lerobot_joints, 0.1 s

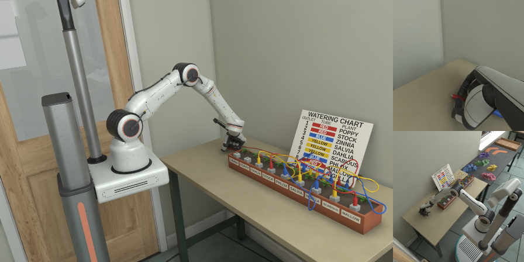R joints -13 59 85 -86 -41 108, 678 324 797, -27 41 -87, 84 54 0, 0, tips 25 55 153, 26 83 155, 9 64 89, -14 61 79, -31 60 72. Torso joints 589. Base. Camera -164 -1283 1558, 36 87 -33, 90 -41 -10
{"j1.pos": -12.6, "j2.pos": 59.3, "j3.pos": 84.7, "j4.pos": -85.5, "j5.pos": -40.9, "j6.pos": 108.2, "grip.pos": 0, "thumb_x.pos": 25.1, "thumb_y.pos": 55.1, "thumb_z.pos": 152.8, "index_x.pos": 25.7, "index_y.pos": 82.7, "index_z.pos": 154.7, "middle_x.pos": 9.0, "middle_y.pos": 64.3, "middle_z.pos": 88.5, "ring_x.pos": -14.3, "ring_y.pos": 61.0, "ring_z.pos": 79.3, "little_x.pos": -31.3, "little_y.pos": 59.6, "little_z.pos": 71.8, "t1.pos": 588.7, "forward.pos": 0.0, "left.pos": 0.0, "turn_left.pos": 0.0}

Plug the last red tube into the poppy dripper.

{"j1.pos": -12.7, "j2.pos": 57.7, "j3.pos": 85.6, "j4.pos": -86.5, "j5.pos": -41.0, "j6.pos": 109.4, "grip.pos": 0, "thumb_x.pos": 26.4, "thumb_y.pos": 69.9, "thumb_z.pos": 145.6, "index_x.pos": 28.7, "index_y.pos": 68.7, "index_z.pos": 147.7, "middle_x.pos": 9.1, "middle_y.pos": 64.3, "middle_z.pos": 88.4, "ring_x.pos": -14.8, "ring_y.pos": 60.8, "ring_z.pos": 79.1, "little_x.pos": -30.6, "little_y.pos": 59.3, "little_z.pos": 72.3, "t1.pos": 588.8, "forward.pos": 0.0, "left.pos": 0.0, "turn_left.pos": 0.0}
